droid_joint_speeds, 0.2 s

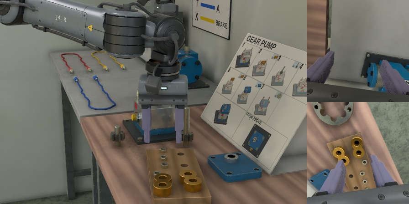R joints -12 -9 50 102 -60 -85 -61, 240 -426 146, 0 0 -100, -94 33 0, 52. L joints 8 0 6 90 -3 -98 -2, 479 282 215, 0 0 -100, 0 100 0, 94. Torso joints 745. Base. Camera -37 -1259 500, 28 91 -31, 96 -29 0

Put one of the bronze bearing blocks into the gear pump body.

[-0.39, 0.57, -0.75, -0.45, 0.54, 0.63, 0.28, 0.44, 0.00, 0.00, 0.00, 0.00, 0.00, 0.00, 0.00, 0.00, 0.000, 0.000, 0.000, 0.00]
